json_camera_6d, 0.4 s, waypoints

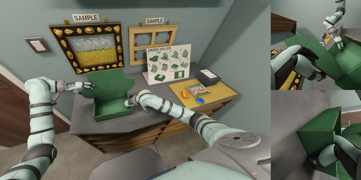R -45 100 653, -5 16 99, -98 17 -8, 4, tips 11 29 103, 19 45 103, 3 46 102. L -275 11 536, 37 39 84, -84 53 12, 43, tips 11 -13 105, 18 -65 105, 3 -72 105. Base. Head -18 44. Camera 567, 2 -67 -74
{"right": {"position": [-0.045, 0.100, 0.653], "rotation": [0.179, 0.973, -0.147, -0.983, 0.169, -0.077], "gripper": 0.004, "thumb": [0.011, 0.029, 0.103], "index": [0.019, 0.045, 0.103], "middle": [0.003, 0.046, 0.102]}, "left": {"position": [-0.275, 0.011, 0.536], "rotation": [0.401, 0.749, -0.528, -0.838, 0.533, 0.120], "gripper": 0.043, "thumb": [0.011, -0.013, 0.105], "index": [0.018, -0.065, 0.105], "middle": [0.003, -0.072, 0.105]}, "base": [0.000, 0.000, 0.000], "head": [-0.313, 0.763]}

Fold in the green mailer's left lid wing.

{"right": {"position": [-0.046, 0.109, 0.661], "rotation": [0.183, 0.973, -0.138, -0.982, 0.176, -0.065], "gripper": 0.000, "thumb": [0.017, 0.058, 0.088], "index": [0.016, 0.030, 0.095], "middle": [0.004, 0.042, 0.100]}, "left": {"position": [-0.243, 0.016, 0.533], "rotation": [0.688, 0.617, -0.383, -0.683, 0.728, -0.054], "gripper": 0.067, "thumb": [0.013, 0.001, 0.104], "index": [0.018, -0.076, 0.105], "middle": [0.003, -0.078, 0.105]}, "base": [0.000, 0.000, 0.000], "head": [-0.312, 0.764]}
